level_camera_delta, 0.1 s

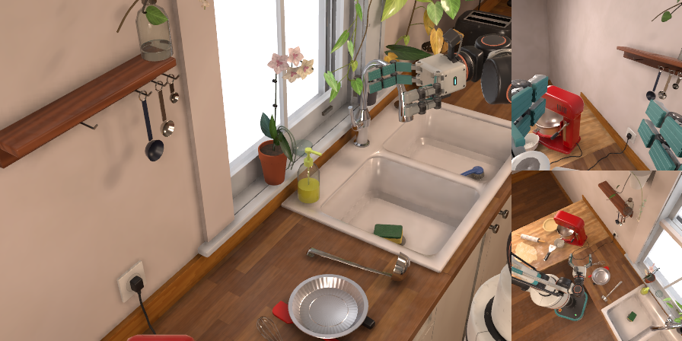R 219 644 1118, -92 7 -40, -39 11 91, 120. Camera 1386, -3 59 81, 100 5 0

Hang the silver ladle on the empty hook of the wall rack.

R500520499500500500500
